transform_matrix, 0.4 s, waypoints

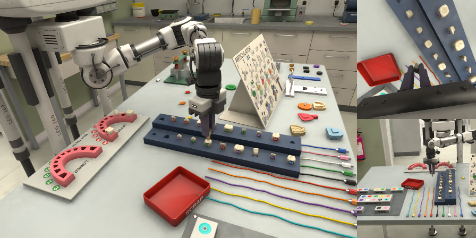R 689 -87 129, 1 1 -100, 39 92 1, 14. Base. Camera 846 -663 531, -34 79 -52, 93 37 -5
matrix: -0.922 0.388 0.005 0.689 0.388 0.921 0.014 -0.087 0.001 0.015 -1.000 0.129; gripper: 0.014
base: 0.000 0.000 0.000

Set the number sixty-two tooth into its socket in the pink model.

matrix: -0.999 -0.052 0.002 0.573 -0.052 0.999 0.012 -0.150 -0.003 0.012 -1.000 0.129; gripper: 0.000
